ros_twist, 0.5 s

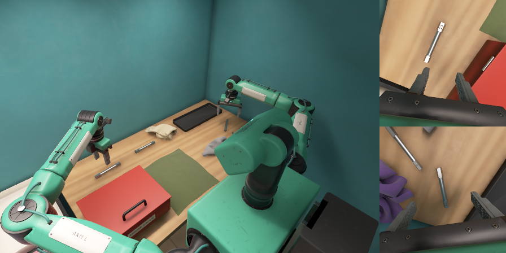R 562 -582 91, 0 0 -100, 84 54 0, 110. L 668 164 137, 0 -1 -100, -95 -31 0, 53. Base. Camera -63 374 841, 56 -56 -61, -69 -72 3

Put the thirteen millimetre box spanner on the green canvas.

right_twist: {linear: {x: 0.000, y: 0.000, z: 0.000}, angular: {x: 0.00, y: 0.00, z: 0.00}}
right_gripper: {position: 0.110}
left_twist: {linear: {x: 0.078, y: -0.048, z: -0.096}, angular: {x: 0.00, y: 0.01, z: -0.64}}
left_gripper: {position: 0.040}
cmd_vel: {linear: {x: 0.000, y: 0.000}, angular: {z: 0.000}}
